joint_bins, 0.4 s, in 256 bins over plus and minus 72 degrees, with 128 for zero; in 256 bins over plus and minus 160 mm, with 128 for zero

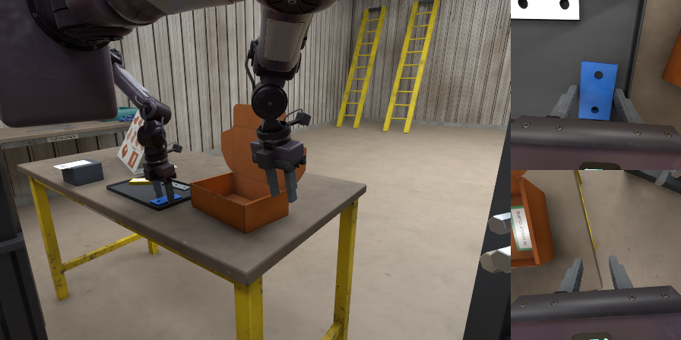R joints 95 76 -112 127 -67 -19 -43, 390 -290 942, 21 0 -98, 1 -100 0, 40. L joints 81 45 -124 118 -54 -30 -17, 334 180 817, 11 1 -99, 12 -99 0, 56. Torso joints 795. Base. Camera -81 -719 1181, 65 71 -28, 74 -68 -2

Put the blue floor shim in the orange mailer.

128 128 128 128 128 128 128 93 128 128 128 128 128 128 128 98 128 128 128 128
